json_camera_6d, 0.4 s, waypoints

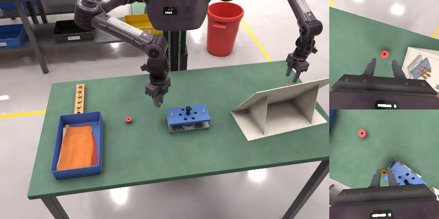R -27 -33 1233, 1 70 71, 67 -53 52, 19. L 671 -171 1463, 1 70 72, 31 68 -67, 46. Base. Camera 1872, -1 -70 -72
{"right": {"position": [-0.027, -0.033, 1.233], "rotation": [-0.744, -0.474, 0.472, 0.669, -0.535, 0.517], "gripper": 0.019}, "left": {"position": [0.671, -0.171, 1.463], "rotation": [0.951, -0.229, 0.207, 0.308, 0.680, -0.666], "gripper": 0.046}, "base": [0.000, 0.000, 0.000]}

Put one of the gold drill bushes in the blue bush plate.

{"right": {"position": [0.119, -0.005, 1.227], "rotation": [-0.744, -0.470, 0.475, 0.668, -0.537, 0.515], "gripper": 0.000}, "left": {"position": [0.671, -0.171, 1.464], "rotation": [0.951, -0.229, 0.206, 0.308, 0.680, -0.666], "gripper": 0.046}, "base": [0.000, 0.000, 0.000]}
